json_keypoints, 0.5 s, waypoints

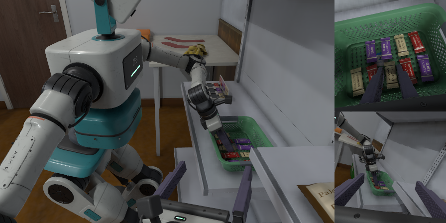R 399 -338 250, 30 95 -7, 92 -27 27, 128. L 489 54 23, 51 7 -86, 14 -99 0, 32. Base. Camera 364 -694 589, -14 86 -50, 99 16 -1
{"right": {"points": [363.2, -452.0, 258.8, 331.1, -317.7, 230.4, 467.7, -358.1, 270.4]}, "left": {"points": [427.3, 45.3, 125.7, 492.4, 28.0, 23.0, 485.3, 79.7, 23.1]}, "base": [0.0, 0.0, 0.000]}

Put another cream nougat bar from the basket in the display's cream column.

{"right": {"points": [362.9, -452.0, 258.8, 331.1, -317.6, 230.4, 467.6, -358.3, 270.5]}, "left": {"points": [427.0, 45.2, 129.5, 491.5, 32.9, 26.8, 485.7, 74.7, 26.9]}}
